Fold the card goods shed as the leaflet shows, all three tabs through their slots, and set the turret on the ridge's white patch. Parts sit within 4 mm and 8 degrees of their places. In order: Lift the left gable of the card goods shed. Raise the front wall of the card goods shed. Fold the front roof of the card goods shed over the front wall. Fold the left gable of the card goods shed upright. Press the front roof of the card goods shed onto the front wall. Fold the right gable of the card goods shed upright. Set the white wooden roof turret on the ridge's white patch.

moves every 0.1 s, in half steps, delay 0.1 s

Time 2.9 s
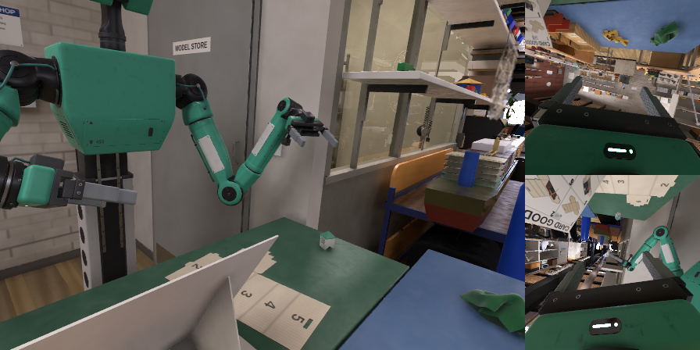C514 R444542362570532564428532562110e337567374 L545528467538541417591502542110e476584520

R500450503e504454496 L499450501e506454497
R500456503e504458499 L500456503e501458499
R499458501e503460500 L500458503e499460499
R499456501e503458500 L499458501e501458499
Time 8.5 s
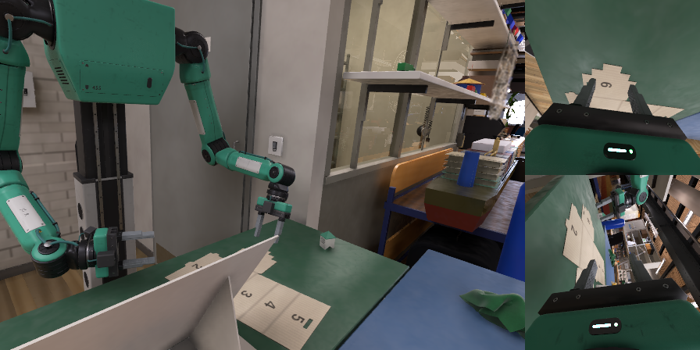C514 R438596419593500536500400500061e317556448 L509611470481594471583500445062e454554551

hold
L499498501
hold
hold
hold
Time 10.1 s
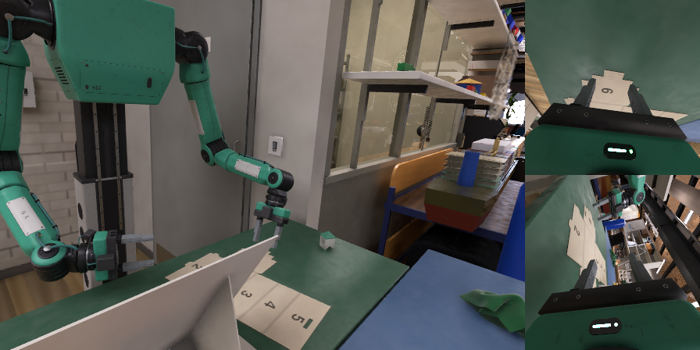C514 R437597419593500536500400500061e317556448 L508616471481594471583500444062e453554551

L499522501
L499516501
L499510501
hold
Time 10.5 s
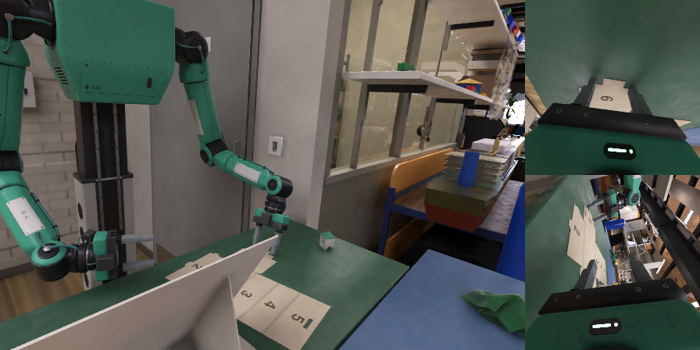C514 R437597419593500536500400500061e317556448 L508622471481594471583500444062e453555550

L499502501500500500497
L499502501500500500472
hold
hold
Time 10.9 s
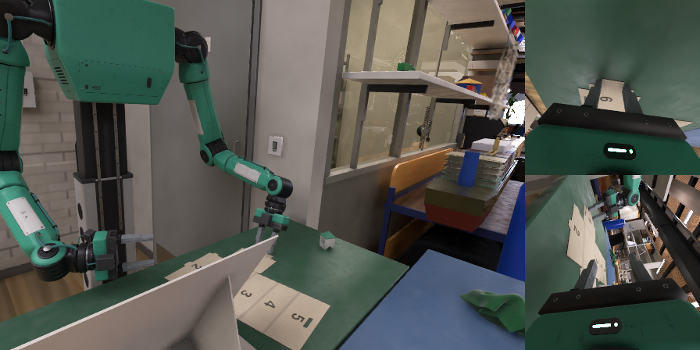C514 R437597419593500536500400500061e317556448 L508622471480594472583501444039e453555550

hold
L500500500
L500494500
L499484501497500500500
L497464500493500504500
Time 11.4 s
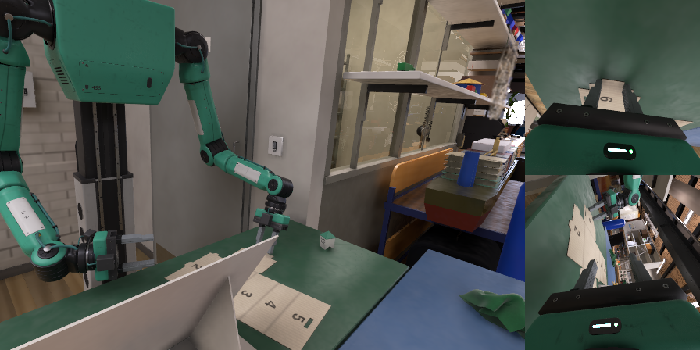C514 R437597419593500536500400500061e317556448 L508621471481594471583500444039e453555550

L497446500487500507500e505494517
L497434500483500511500
L497434500480500513500
L496448498481500512500
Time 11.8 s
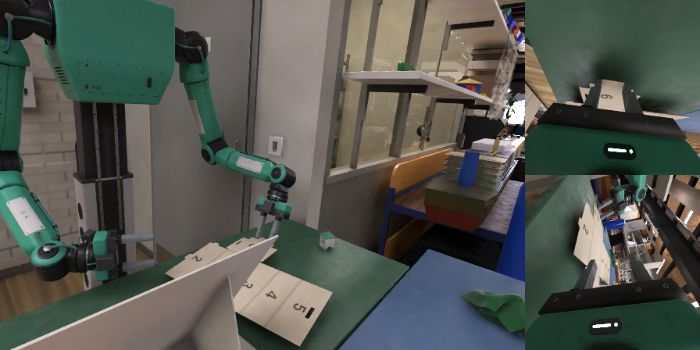C514 R437597419593500536500400500061e317556448 L508609471475589462583500445039e453554553

L497466500488500508500
L497482500
hold
hold
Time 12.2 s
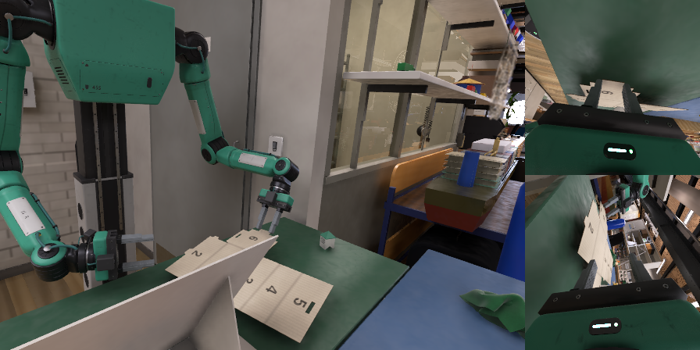C514 R437597419593500536500400500061e317556448 L508603471471585456583500445039e453553554

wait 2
L499490501
L499478501
L499464501
L497456500
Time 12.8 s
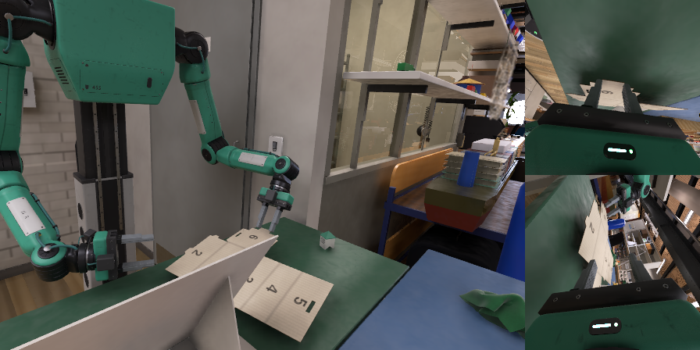C514 R437597419593500536500400500061e317556448 L508602471471585456583500445039e453553555

L497462500499500501500
L499474501
L500486500
hold
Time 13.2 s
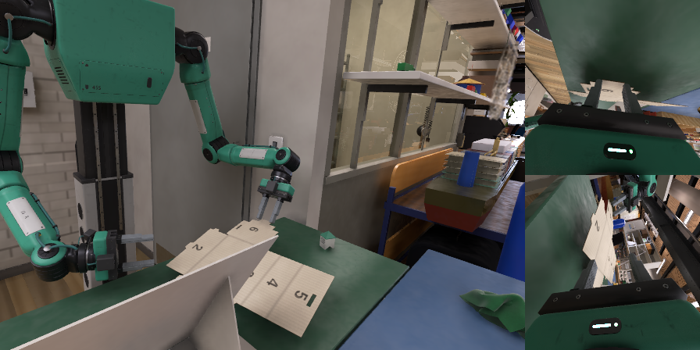C514 R437597419593500536500400500061e317556448 L508594471471585456583500445039e454553556

hold
hold
hold
R512506508500500500525
R529514514500500500540
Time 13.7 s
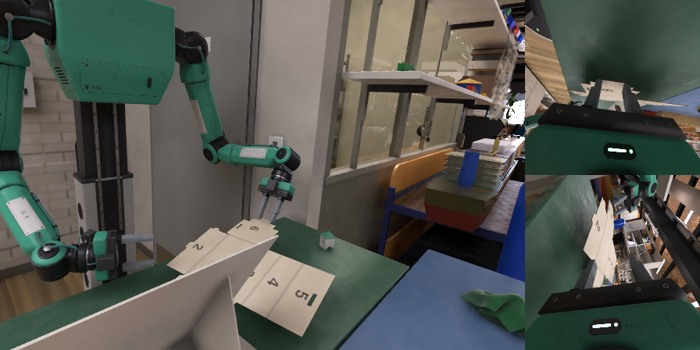C514 R437597419593500536500400500061e317556448 L508593471470585456583500445039e455553555

R545516521500498500540
R554514523500498500526
R556508525
R552502523
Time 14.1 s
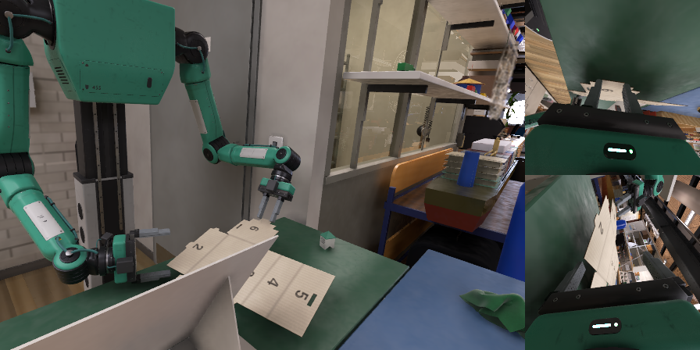C514 R448600424593500537500400500110e325558448 L508594471470585456583500445039e455553555

R540498517
R528498512
R511500506
R501498501
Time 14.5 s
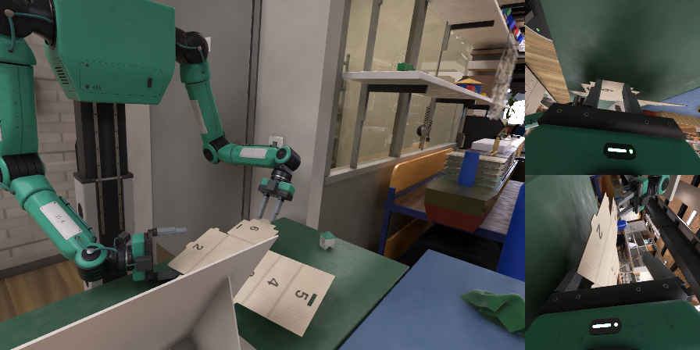C514 R456601428593500537500400500110e332558448 L508594471470585456583500445039e455553556

hold
R497498500500500500460
R497498500500500500460
R497498500500500500460
R497498500500500500460
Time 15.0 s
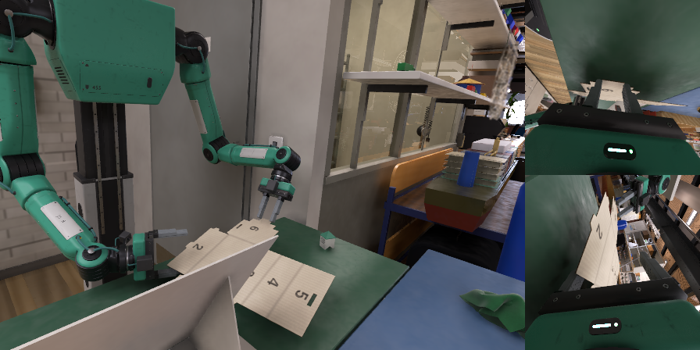C514 R457600428593500537500400500090e332559448 L508594471470585456583500445039e455553556

R497498500500500500460
R497498500500500500460
R499498501500500500460
R499498501499500499471
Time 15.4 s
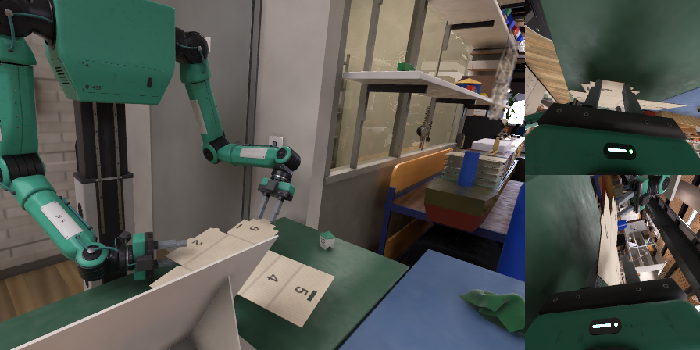C514 R456600427593500537500400500029e332558448 L508593471470585456583500445039e455553556

hold
R499500499500500500500
L497498500501500499531
hold
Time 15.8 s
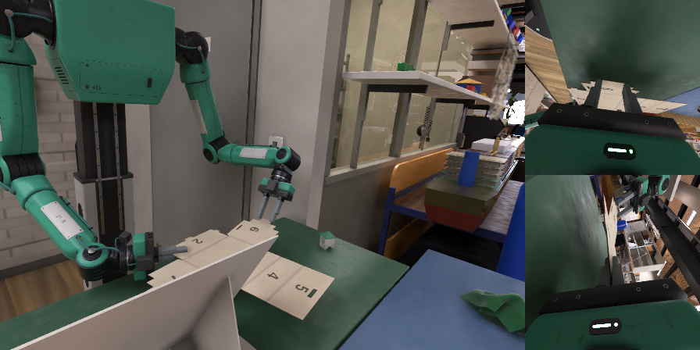C514 R457600428593500537500400500002e333559448 L508594471470585456583500444039e455553555

hold
R496498501
L500494506499498501500
L505490512497496503500
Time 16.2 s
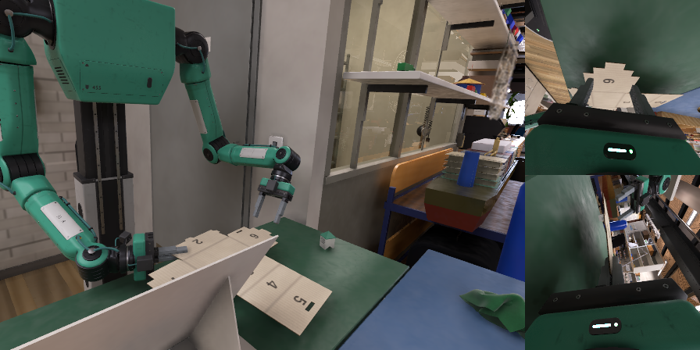C514 R457601427593500537500400500002e332559448 L508594470471585456583500444070e455553555

L512484519494490505500
L522478529491482511500
R496496501499500499500 L526474528489478518500
R493494504499500496500 L523476516489476521500
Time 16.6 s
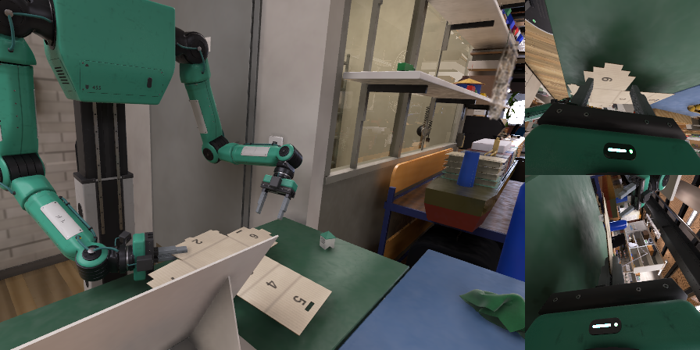C514 R456601427593500537500400500002e332558448 L511590475470582450587502451070e454552557

R490494504497500494500 L521480496489478524500
R490492504497500494500e500500514 L519482482491478525500
R487490504496500493500 L518484475491478525500
R486490508496500493500 L516486474489478527500
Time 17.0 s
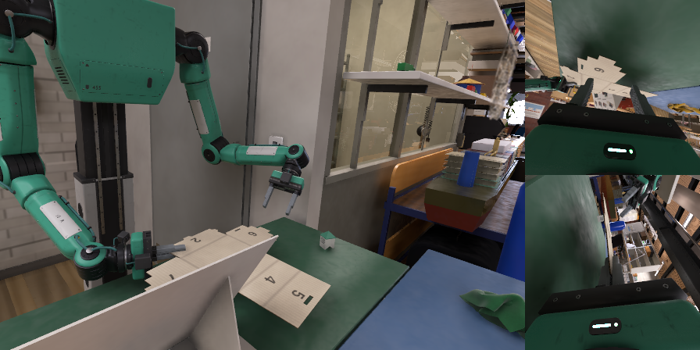C514 R455599428593498537497400502002e332558450 L516586475466572439593515466070e454553554

R483490511495500491500 L516484474489478527500
R480486511493502490500 L516484474489478527500
R480486511493502490500 L518484472491478525500
R480486511495500488500 L519484474492478527500
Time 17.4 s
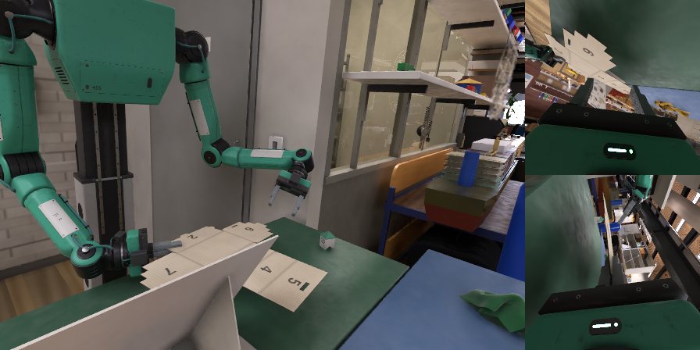C514 R452597430593494537491401506002e329558453 L521583469464559428593532480070e455555546

R480486511493500487500 L519484474491478528500
R480486511492500488500 L518486472489480527500
R478486512493500490500 L514486471491482528500
R478486509493500490500 L510484466492486529500
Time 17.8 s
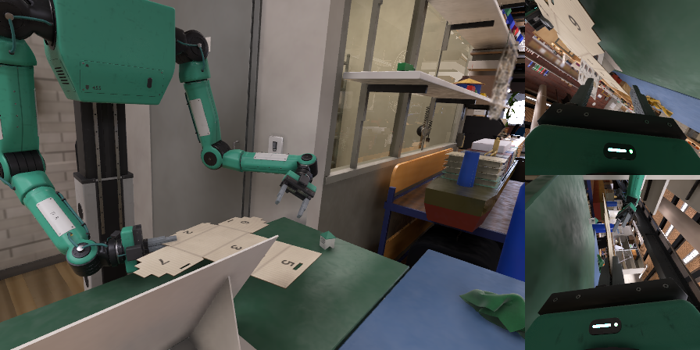C514 R448595432592489537483402511002e327557456 L526581463466546418586550492070e457555538

R480488511495500488500 L503484462493490531500
R481488509495500489500 L499484458493494534500
R486490508495500491500 L496486455495498535500
R487490507496500493500 L496484455495498535500
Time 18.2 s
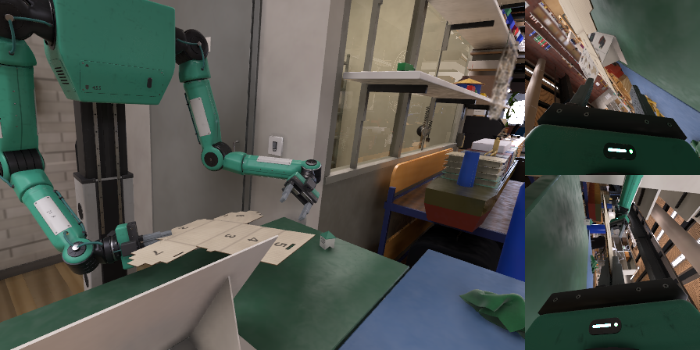C514 R444592434591483537476404516002e325557459 L527578455463533413572569495070e459555530

R487492507497500494500 L496484455493498534500
R488494505496500496500 L494484456493498534500
R491496505497500497500 L496484455495498535500
R494496503 L497484456495496535500
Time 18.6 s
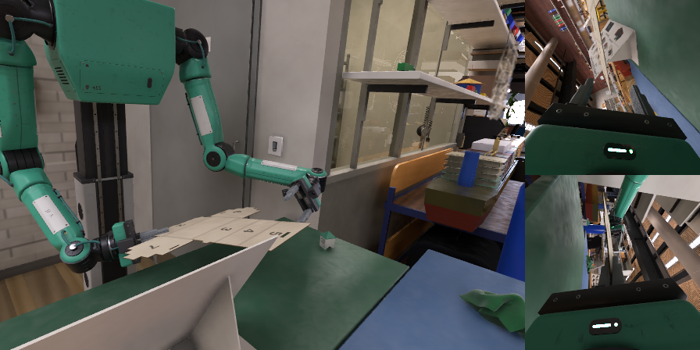C514 R442591436591481537473406518002e323556460 L527575446458519412554584492070e462553521

R496496501500500497500 L497486456493496534500
L497486459495498532500
L498488466495498527500
L498492477495498518500
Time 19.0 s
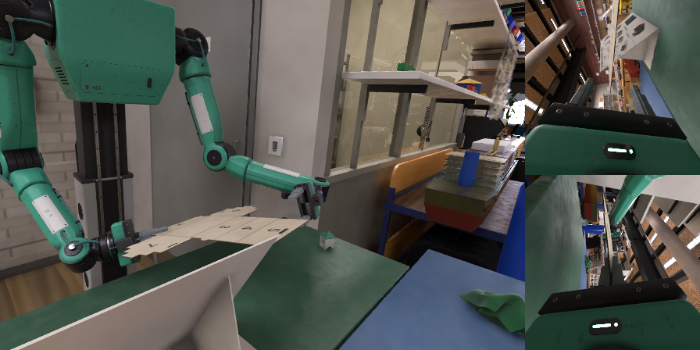C514 R441591436591480538471406519002e323556461 L527572435456502410528595489070e464551512

L498494489498498510500
hold
L499498501500500500500
hold
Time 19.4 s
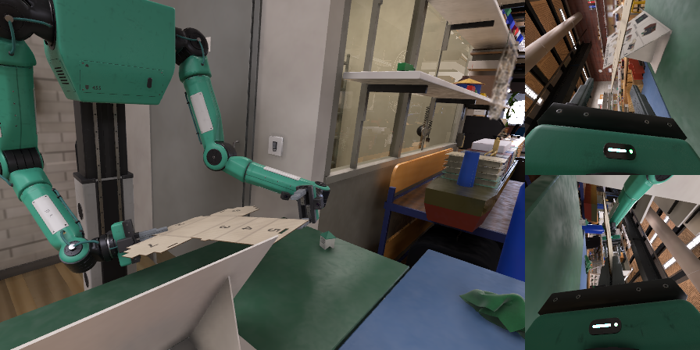C514 R441591436590480538471406519002e323556461 L527571432458496410519597487070e464551510

hold
hold
L493498490500500500495
L488496476500502500482
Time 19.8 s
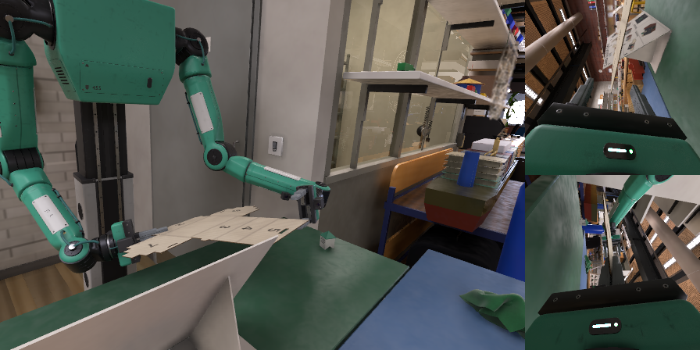C514 R441591436591480538471406519002e323556461 L527572432457496410519597487070e464551510

L482496460
L479496451499502499485
L476496451
L477496458500500500493
